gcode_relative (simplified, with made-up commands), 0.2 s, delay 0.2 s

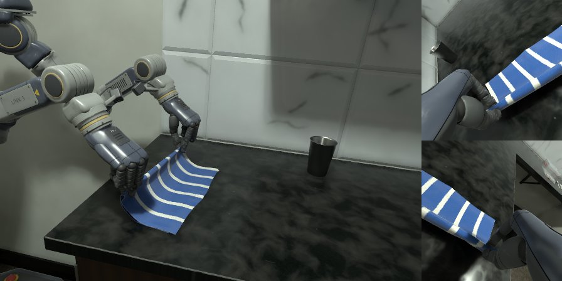R 550 -47 899, 0 0 -100, 99 -15 0, 0, tips 15 37 125, 17 50 125, 6 45 63, -10 43 56, -22 42 51. L 585 210 899, 0 0 -100, -99 15 0, 0, tips 15 -36 125, 17 -50 125, 6 -45 63, -10 -43 56, -22 -42 51. Camera 795 -523 1219, -17 92 -36, 98 21 7

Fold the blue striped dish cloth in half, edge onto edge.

T1 G91 G1 X-9.5 Y1.1 Z-9.5 A0.0 B0.0 C0.0 S0.3
T2 G91 G1 X-10.4 Y1.9 Z-9.9
